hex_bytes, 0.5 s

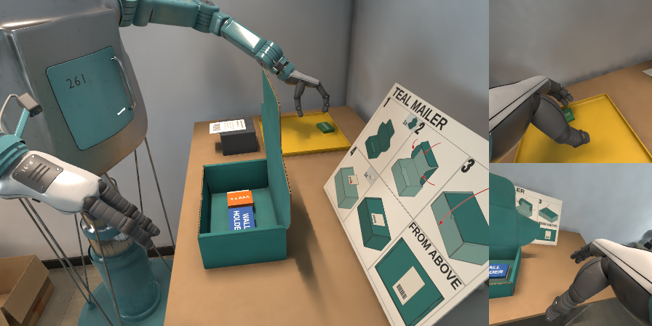R -194 279 332, 26 92 28, 86 -8 -51, 96, tips 15 -12 123, 21 106 124, 4 106 125. L 184 415 981, 12 90 -41, -97 2 -23, 68, tips 15 -5 124, 21 -88 125, 5 -88 126. Base. Camera 512, -5 52 86, 100 9 0

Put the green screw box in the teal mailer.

8008008008008008000008008008008008008008008008006A35B27F386A7FA8234B8800800800800800800800800800800800800
